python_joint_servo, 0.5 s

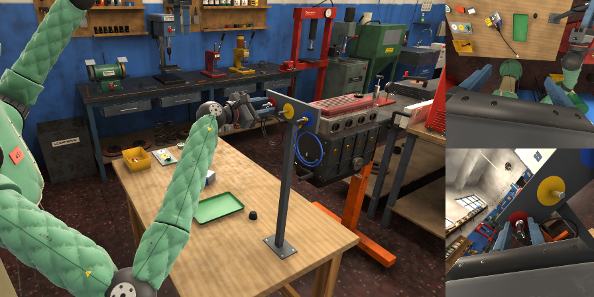R joints 60 43 -39 109 17 -51 -101, 947 -258 569, 99 17 0, 14 -82 -56, 33. L joints 143 15 -113 75 -40 98 -126, 729 -41 788, 0 0 -100, 0 -100 0, 110. Torso joints 719. Camera 489 -1062 865, 32 84 -44, 94 -35 0
right.servo_j([1.047, 0.759, -0.679, 1.900, 0.304, -0.889, -1.755])
right.gripper.move(0.033)
left.servo_j([2.490, 0.254, -1.970, 1.315, -0.704, 1.711, -2.201])
left.gripper.move(0.110)
torso.move(0.719)

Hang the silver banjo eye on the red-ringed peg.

right.servo_j([1.026, 0.793, -0.666, 1.960, 0.308, -0.913, -1.735])
